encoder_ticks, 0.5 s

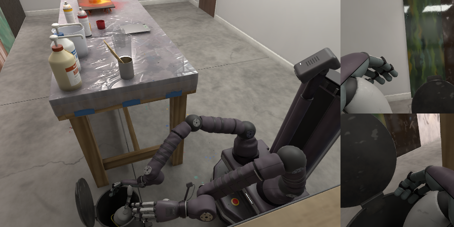R joints 7 64 26 65 50 -39 -22, 882 -102 396, 68 39 -62, 58 -80 13, 95, tips 15 -14 140, 21 94 141, 4 97 141, -12 95 136, -27 95 121. L joints -31 26 -27 107 -27 -31 45, 755 100 655, 56 -56 -61, -80 -15 -59, 114, tips 15 24 137, 21 -109 140, 4 -109 140, -12 -110 136, -28 -111 118. Torso joints 11. Camera 804 543 1550, -24 -71 -66, -95 32 0
2123,2778,2346,2793,2622,1606,1794,95,15,-14,140,21,94,141,4,97,141,-12,95,136,-27,95,121,1695,2343,1740,3268,1745,1694,2559,114,15,24,137,21,-109,140,4,-109,140,-12,-110,136,-28,-111,118,11

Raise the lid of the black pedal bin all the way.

2127,2756,2347,2819,2627,1602,1796,114,15,-25,137,21,110,140,4,109,140,-12,110,136,-28,110,119,1695,2342,1740,3268,1745,1694,2560,114,15,24,137,21,-110,141,4,-109,141,-13,-110,136,-28,-111,118,11
